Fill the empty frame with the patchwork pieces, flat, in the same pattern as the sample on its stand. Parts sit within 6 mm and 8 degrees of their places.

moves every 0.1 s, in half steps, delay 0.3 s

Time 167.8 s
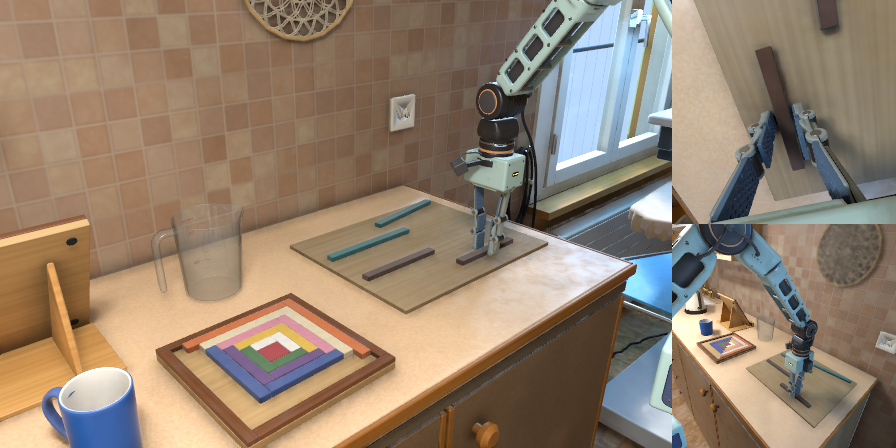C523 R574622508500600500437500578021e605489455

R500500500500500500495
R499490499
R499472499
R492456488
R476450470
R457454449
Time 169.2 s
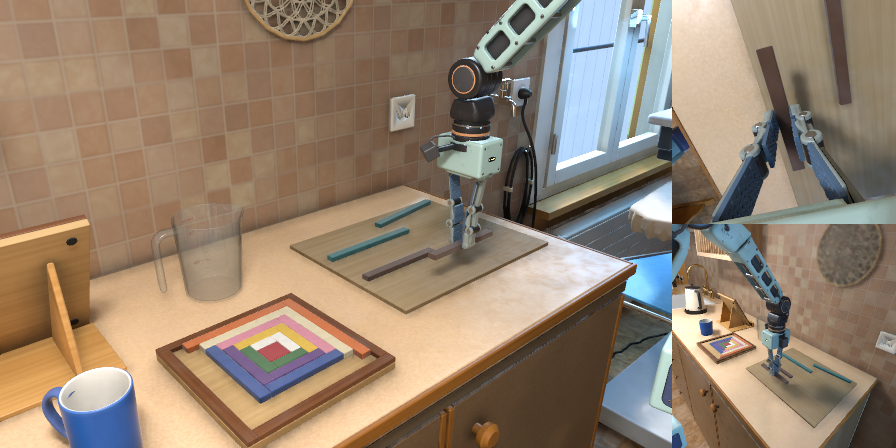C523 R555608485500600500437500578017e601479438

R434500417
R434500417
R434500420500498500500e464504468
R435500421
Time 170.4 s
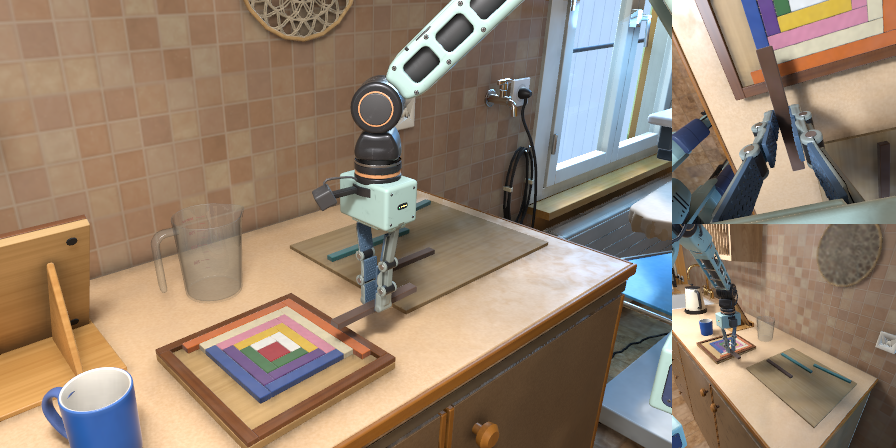C523 R513608433501600500435501576017e579482420

R447524435
R459524448
R469520463
R483514478499498501500
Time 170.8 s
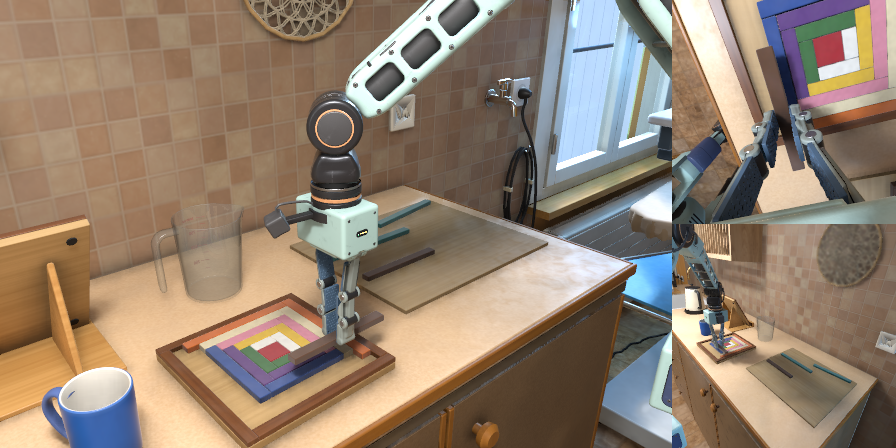C523 R499611416501600500435501576017e569488414

R492504491
R499500499
hold
hold
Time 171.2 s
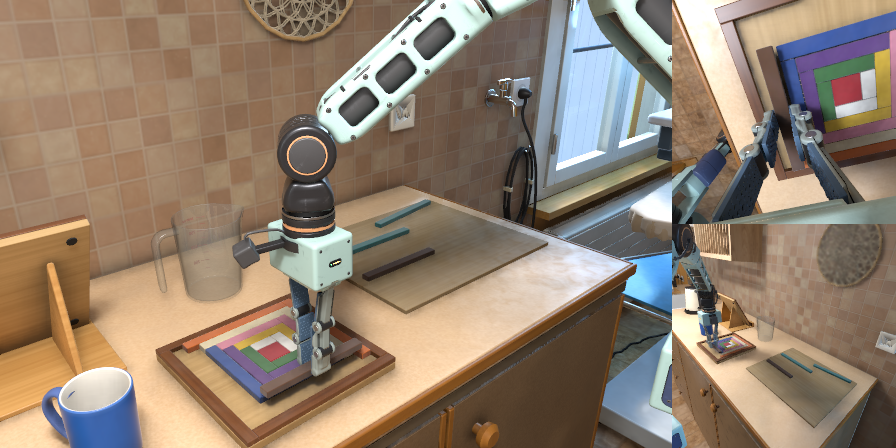C523 R492615407501600500435501576017e563494411

R500508500
R500516500501502499500
R499518501
R500514503
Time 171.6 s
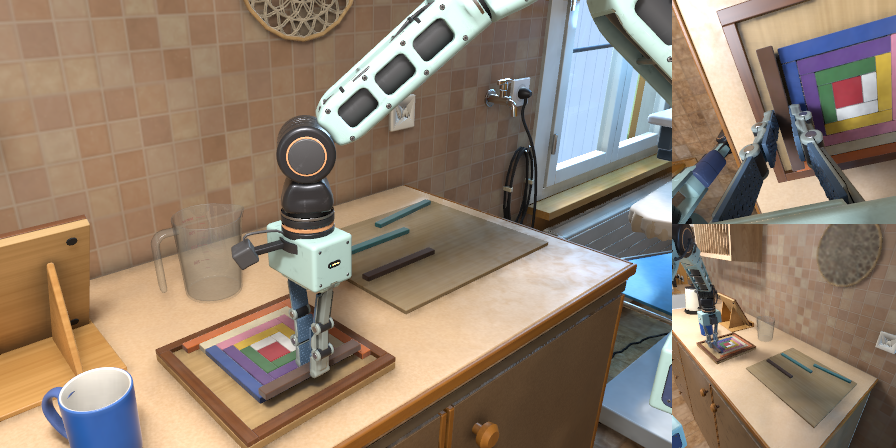C523 R491615407500600499434501575017e563494411

R501508507
R502504509
R500500506
R500500503
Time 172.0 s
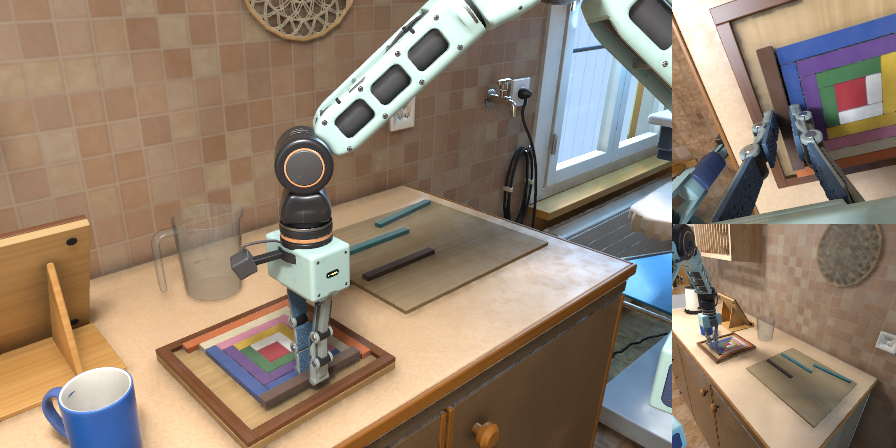C523 R491618407501600500435501576017e561495411

hold
hold
R499500501500500500510
R499500501500500500509
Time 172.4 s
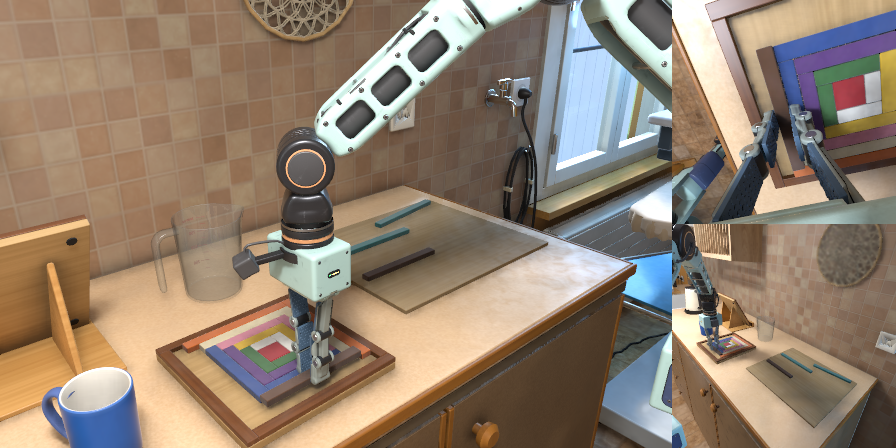C523 R492619408501600500435501576017e561495412

hold
hold
R501492501
R504474507
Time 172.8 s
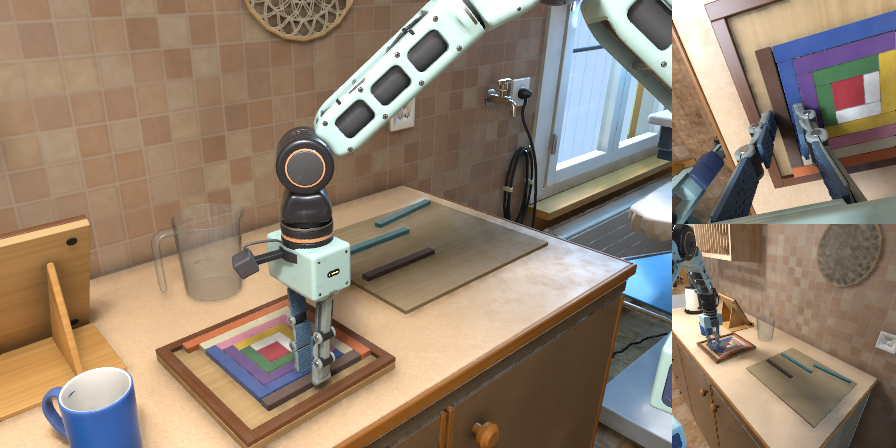C523 R491619408501600500435501576026e561496412

R513462523
R523462549
R533472575500502500500
R539482591
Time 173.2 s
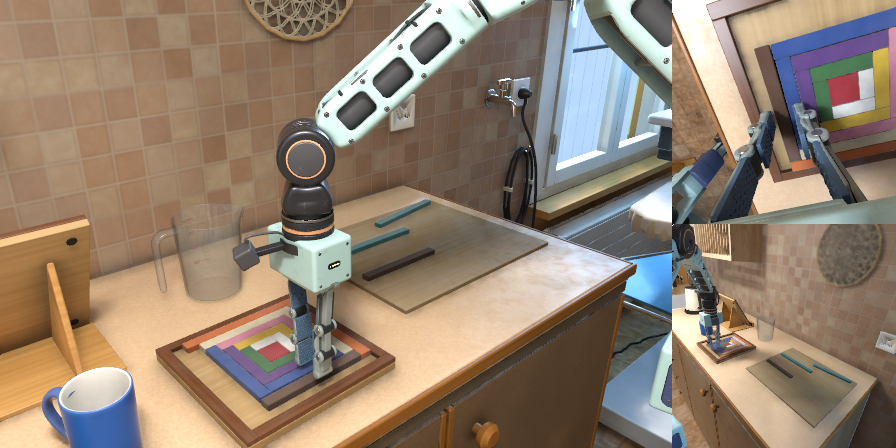C523 R492615409501600500435501576027e562494412

R544490600
R545496602
R545498605500502500500
R545500602
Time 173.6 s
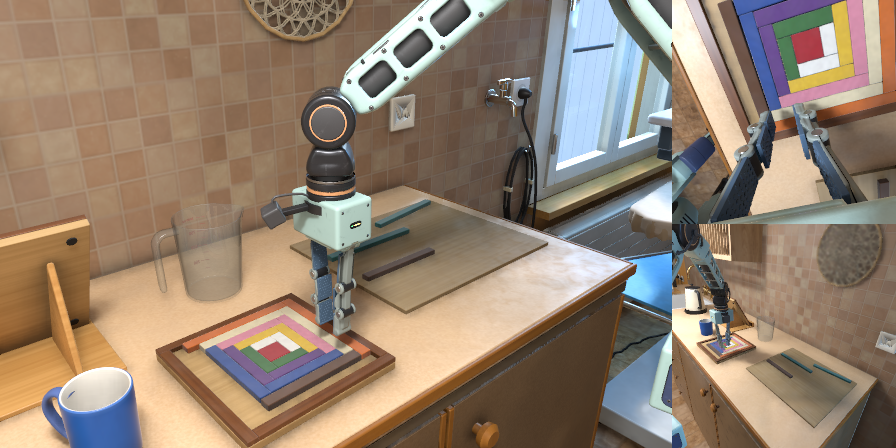C523 R499610426500600500435500576027e570489418

R547500603
R543500599
R544500603
R544502603500502500500
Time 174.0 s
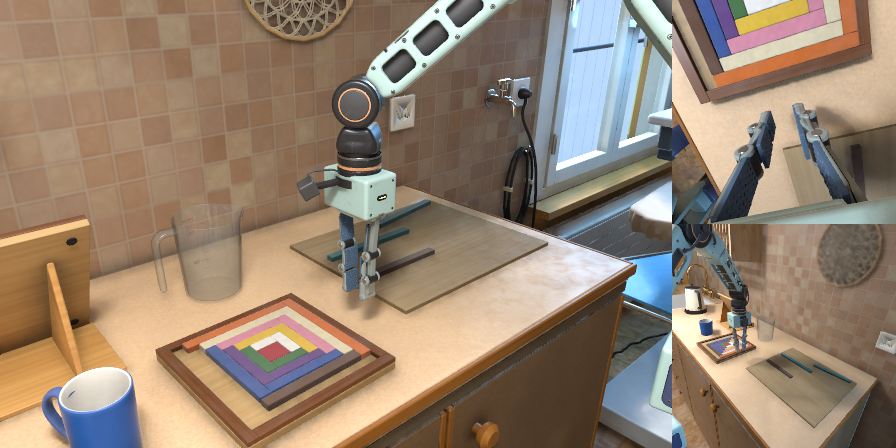C523 R509609449500600499436501577027e576487427

R545506602
R545512602
R540518593
R536526583
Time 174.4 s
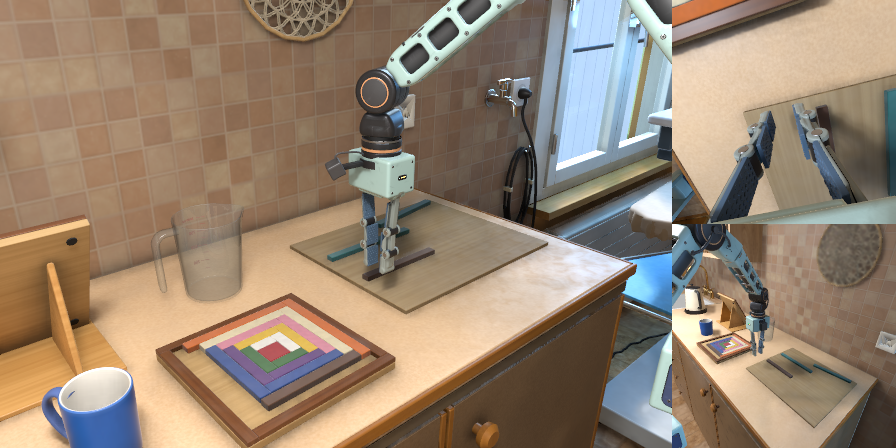C523 R519610471500600499437501577027e582488437

R529526563
R521522548503502500500
R513514529
R505506512
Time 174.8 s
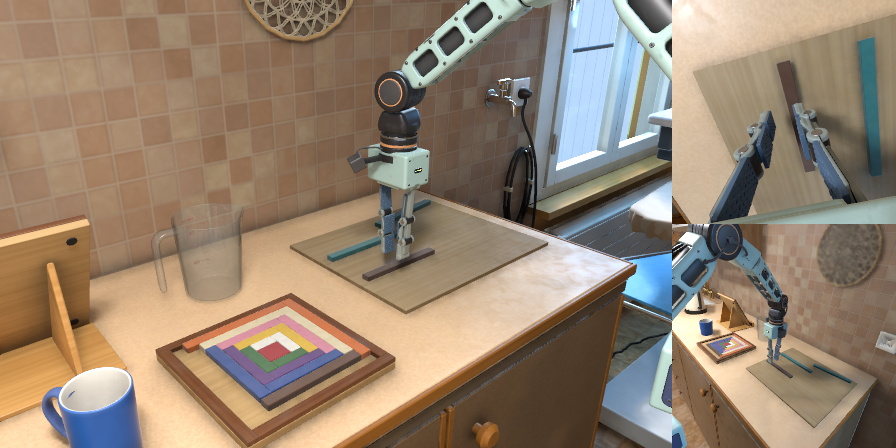C523 R528614490500600498437501577027e585492447

R501500501500500500500
hold
hold
R499510501
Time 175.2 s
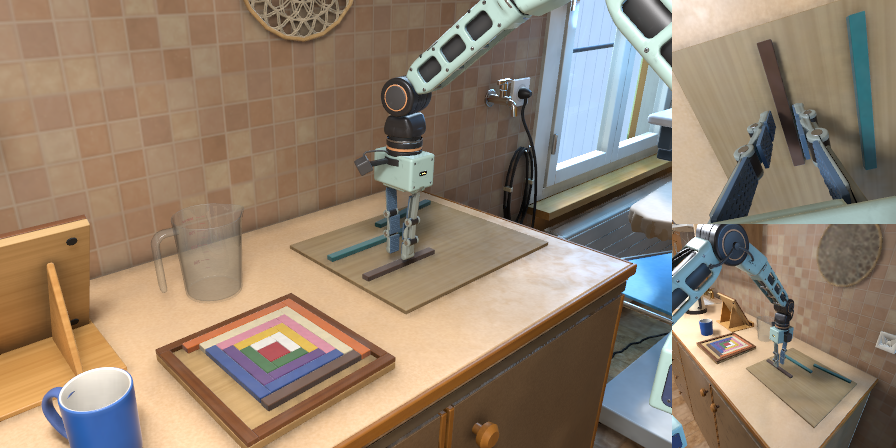C523 R530616495500600499437501578027e585495450

R499520501
R501524501
R501520499
R500512500
R499506501
